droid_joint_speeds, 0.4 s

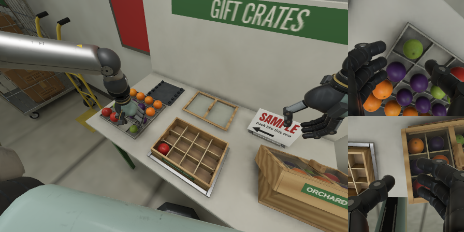R joints 150 51 -133 119 -81 34 -108, 438 -310 277, -1 0 -100, -26 -97 0, 30, tips 0 -24 144, 23 23 146, 0 23 146, -23 23 146. L joints 123 50 -131 120 -68 8 72, 465 286 107, 4 2 -100, -14 99 1, 52, tips 0 35 145, 23 -35 146, 0 -34 146, -23 -34 147. Torso joints 737. Base. Camera 129 16 609, 63 13 -77, 20 -98 0

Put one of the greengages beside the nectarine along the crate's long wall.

[0.00, 0.01, 0.00, 0.01, 0.00, -0.01, 0.01, 0.76, 0.000, 0.000, 0.000, 0.000, 0.000, 0.000, 0.000, 0.000, 0.000, 0.000, 0.000, 0.000, -0.21, 0.09, 0.05, -0.19, 0.01, -0.04, -0.24, 0.59, 0.000, 0.000, 0.000, 0.000, 0.000, 0.000, 0.000, 0.000, 0.000, 0.000, 0.000, 0.000, 0.004, 0.000, 0.000, 0.000]
